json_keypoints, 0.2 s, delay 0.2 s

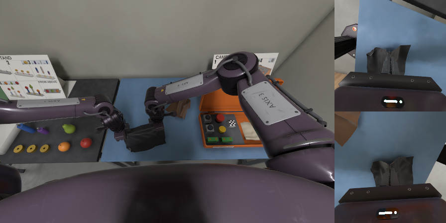R 417 34 67, 1 0 -100, -98 -20 -1, 2. L 379 222 68, 1 0 -100, 98 19 1, 2. Base. Head -3 58. Camera 125 -1 729, 52 -3 -85, -5 -100 0
{"right": {"points": [415.9, 34.5, 186.6, 427.5, 36.5, 66.7, 405.9, 32.0, 66.6]}, "left": {"points": [378.4, 222.3, 187.9, 390.2, 224.5, 68.0, 368.7, 220.3, 67.8]}, "base": [0.0, 0.0, 0.000], "head": [-0.049, 1.019]}

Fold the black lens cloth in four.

{"right": {"points": [436.3, 40.7, 228.6, 447.6, 43.9, 108.5, 424.5, 37.1, 108.6]}, "left": {"points": [384.0, 222.6, 229.6, 395.6, 225.5, 109.6, 373.0, 219.2, 109.6]}, "base": [0.0, 0.1, 0.000], "head": [-0.049, 1.018]}
